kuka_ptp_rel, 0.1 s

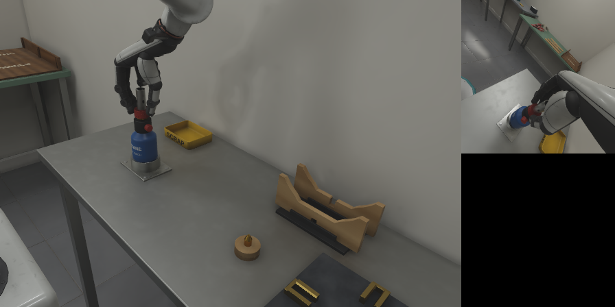R joints -8 17 97 11 90 -139, 533 200 179, 2 0 -100, -30 95 -1, 29, tips 20 41 177, 34 89 179, 9 92 179, -15 61 79, -31 60 72. Torso joints 516. Base. Camera 103 -529 525, 63 60 -50, 71 -70 5

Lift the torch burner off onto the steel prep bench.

PTP_REL {A1 -0.74, A2 2.02, A3 -2.90, A4 -4.13, A5 5.18, A6 -6.55}
GRIP(14.1)
SET_middle({middle_x 0.5, middle_y -1.2, middle_z 0.4})
